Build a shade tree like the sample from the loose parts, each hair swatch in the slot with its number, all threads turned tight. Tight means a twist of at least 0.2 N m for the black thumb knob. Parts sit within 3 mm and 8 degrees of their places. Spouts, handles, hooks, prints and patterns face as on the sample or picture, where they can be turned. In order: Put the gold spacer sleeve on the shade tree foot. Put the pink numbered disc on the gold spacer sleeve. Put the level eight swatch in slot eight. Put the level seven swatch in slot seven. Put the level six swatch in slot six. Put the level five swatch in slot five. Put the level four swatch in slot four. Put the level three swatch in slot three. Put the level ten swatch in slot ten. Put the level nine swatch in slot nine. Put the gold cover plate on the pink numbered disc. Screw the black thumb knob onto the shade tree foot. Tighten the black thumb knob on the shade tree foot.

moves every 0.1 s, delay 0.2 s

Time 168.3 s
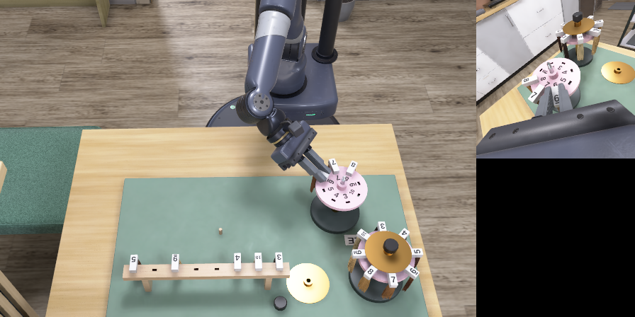C553 R553748427568555451442500419014e531677530

R504499505500518500500
R504500505500518500500
R505499505500518500500
R505500505500518500500
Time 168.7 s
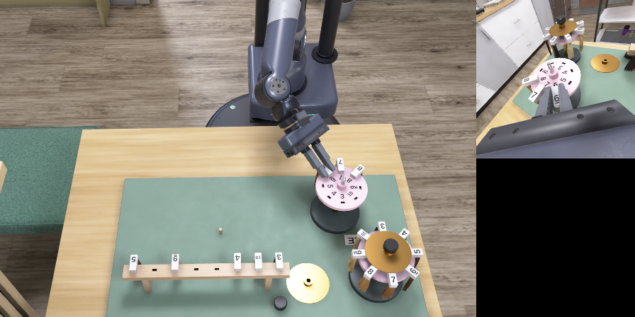C553 R555748429554555436424500436014e535674539

R505500504500517500500
R503500503501513500500
R502499503501507500500
R501499502500503500500
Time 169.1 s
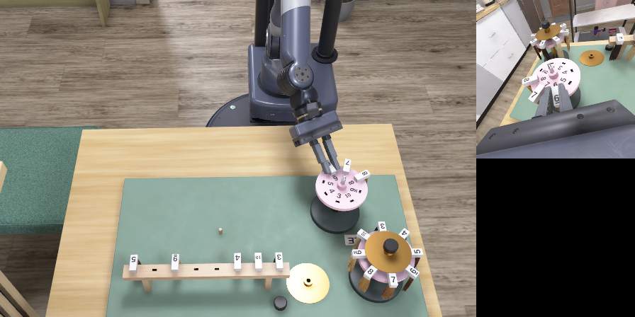C553 R558748431533554423408500461014e538672548

hold
hold
R499500502500500500510
hold
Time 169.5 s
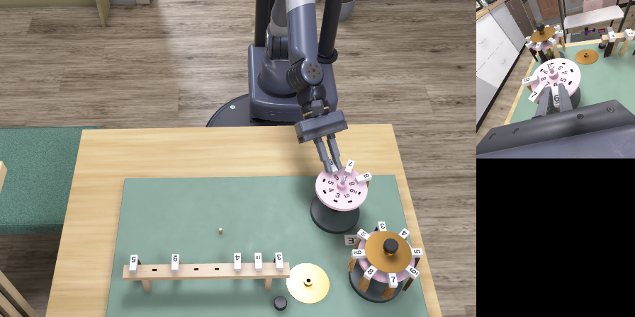C553 R558748431529554421406500466014e539672549

hold
hold
hold
hold
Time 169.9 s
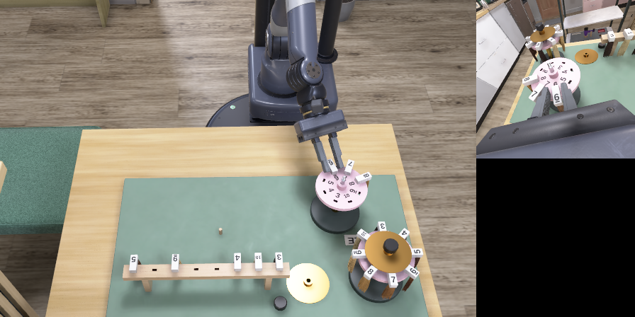C553 R558748431529554421406500466024e539672549

hold
R499494502
R497488505500500500506
R490486504
R482487499500501500500
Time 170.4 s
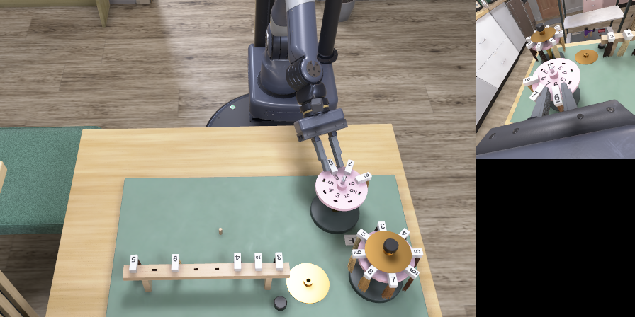C553 R558747432529554421406500466024e539672550

R470492490500502500500
R460497483500503500500
R454501478500504500500
R452502476499505500500
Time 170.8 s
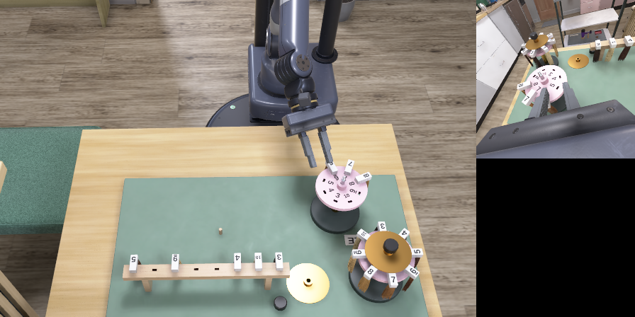C553 R545742429527554420405500468030e537672550

R452502476499505500500
R452502476499504500500
R452502476499504500500
R452502476499505500500
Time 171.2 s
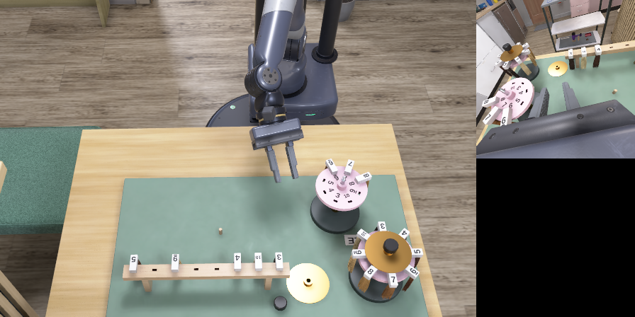C553 R524743418522554418403500474030e532675539

R453502477499505500500
R453502477499504500500
R453502477499504500500
R452502477499505500500
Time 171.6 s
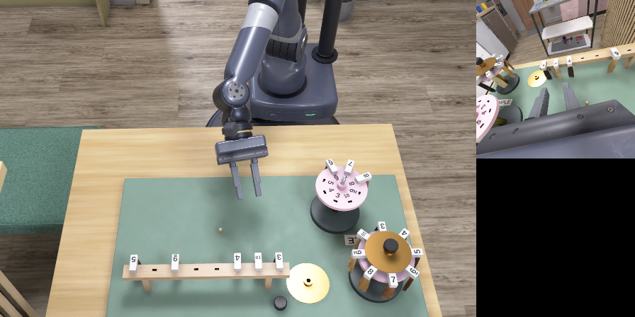C553 R503745407517553417402500480030e523680527

R453502477499505500500
R454502477499504501500
R453502477499504500500
R452502477499505500500
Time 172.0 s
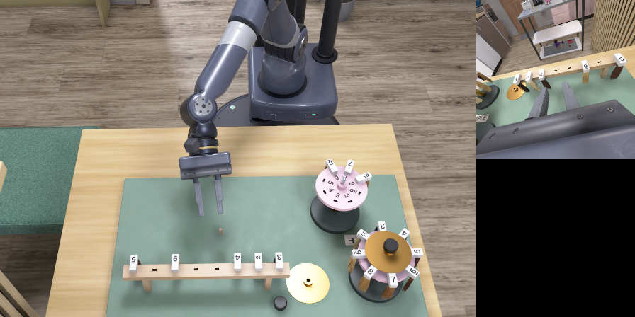C553 R482746397511552415401500487030e513688517

R453501477499505500500
R454501477499504500500
R454503477499504500500
R457504479499504500500
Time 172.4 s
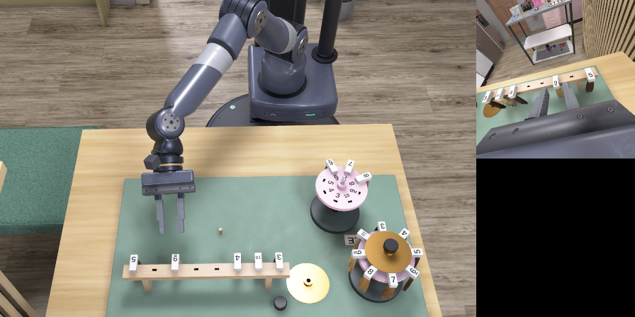C553 R461747386506552414400500493030e502700506

R466506484499504501500
R477507489
R489505495499501500500
R497503499
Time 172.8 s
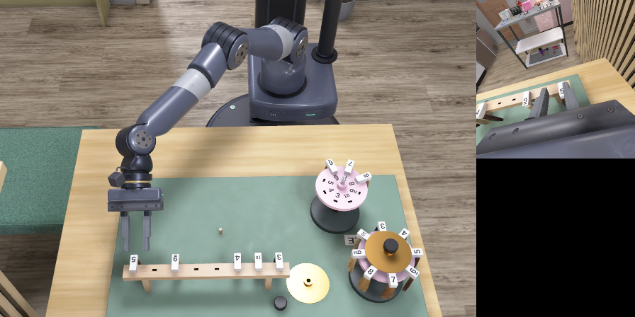C553 R446750379502551414400500498030e493716498

R501500500
R501500500
hold
hold
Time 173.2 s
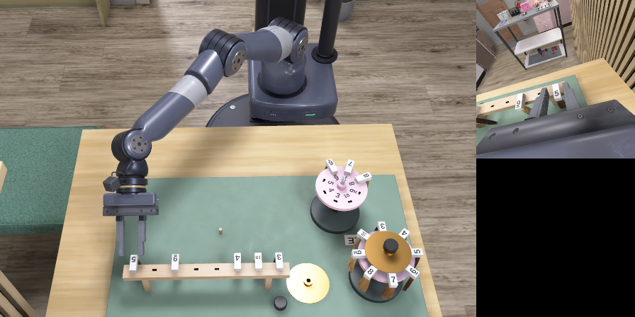C553 R445752378502551414400500498030e493717498

hold
hold
hold
R501498502
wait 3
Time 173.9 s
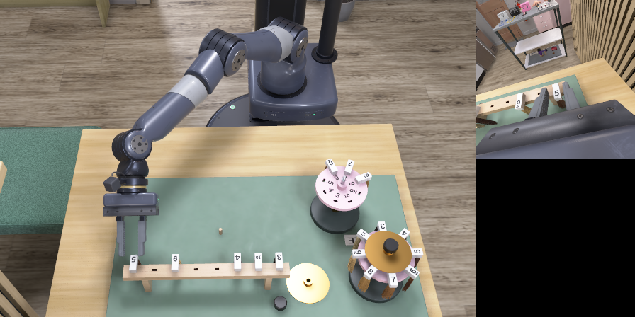C553 R445751378502551414400500498030e493717498

R501501498
R502504495499500500495
R502508492
R502509490
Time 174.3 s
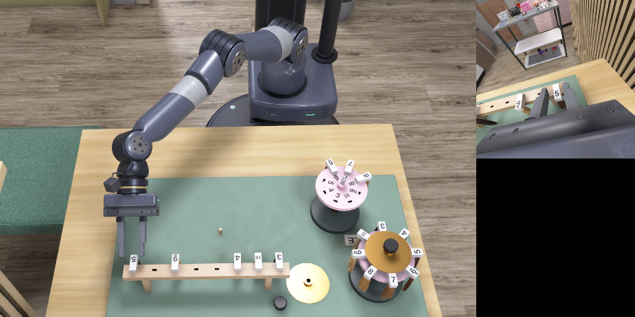C553 R445752378502551414400500498030e493717498

R502509492
R501506495
R500502498499501500500
hold
